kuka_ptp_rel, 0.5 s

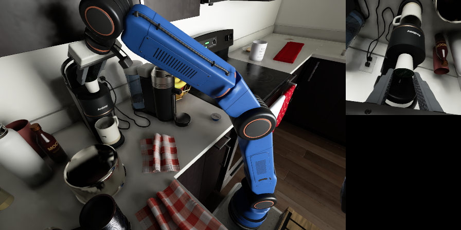R joints -48 15 41 -24 86 28, 835 398 342, 68 16 -71, -23 97 0, 48. Camera 266 524 574, 58 -51 -63, -68 -73 -4

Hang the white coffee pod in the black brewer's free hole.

PTP_REL {A1 0.71, A2 -1.65, A3 7.02, A4 0.15, A5 -5.17, A6 1.61}
GRIP(45.0)
